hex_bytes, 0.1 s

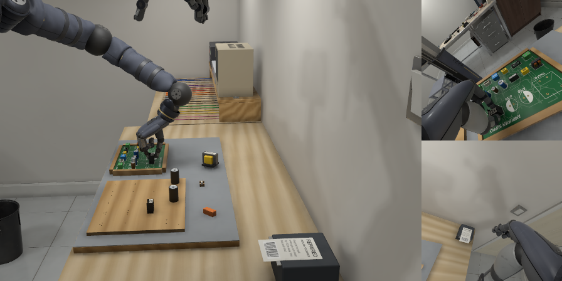R -71 57 814, 0 100 0, 96 0 -27, 96, tips 15 -12 123, 21 106 124, 4 106 125, -13 107 122, -28 104 102. L -198 527 1345, 3 100 1, 99 -4 11, 3, tips 15 -33 125, 16 -56 126, 6 -45 67, -10 -42 59, -22 -40 54. Camera 585, -1 34 94, 100 2 0

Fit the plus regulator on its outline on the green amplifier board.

800800800800800800000800800800800800800800800800800800800800800800800800800800800800E997FF8118007F97E17FF80080080E80180280F800800800
